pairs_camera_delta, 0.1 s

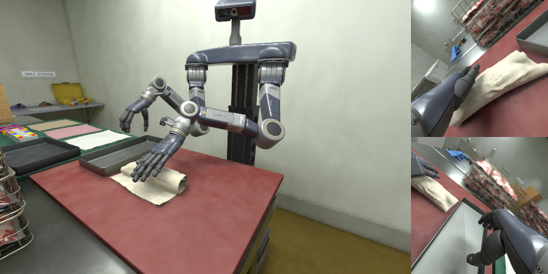R -303 -35 811, -10 98 17, -56 8 -82, 76, tips 15 1 124, 21 92 125, 4 92 125, -13 92 121, -28 94 107. L -147 126 608, -6 99 14, 55 -9 83, 30, tips 56 -104 74, 27 -143 97, 4 -153 102, -18 -144 98, -40 -123 85. Base. Camera 1206, 0 -95 -31

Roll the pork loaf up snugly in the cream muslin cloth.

R: position x=+0 y=+0 z=+0 grip=-1 thumb thumb_x=+0 thumb_y=+0 thumb_z=+0 index index_x=+0 index_y=+0 index_z=+0 middle middle_x=+0 middle_y=+0 middle_z=+0 ring ring_x=+0 ring_y=+0 ring_z=+0 little little_x=+0 little_y=+0 little_z=+0 | L: position x=+9 y=-5 z=+13 rotation rx=+1.3 ry=+0.3 rz=-0.9 grip=-1 thumb thumb_x=-1 thumb_y=+0 thumb_z=+0 index index_x=+0 index_y=+0 index_z=+0 middle middle_x=+0 middle_y=+0 middle_z=+0 ring ring_x=+0 ring_y=+0 ring_z=+0 | base forward=+0 left=+0 turn_left=+0.0
